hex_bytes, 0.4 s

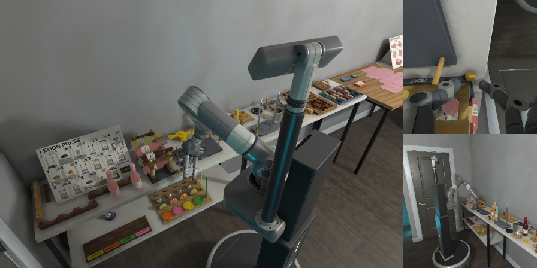R -133 1057 1053, -50 83 -25, 40 -3 -92, 35, tips 0 -30 176, 30 124 157, 0 28 178, -30 125 157. Base. Camera 1906, -1 62 79, 100 1 0

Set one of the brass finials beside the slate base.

80A81596E7B380479AC6E800800800800800800800800800800800800800800800
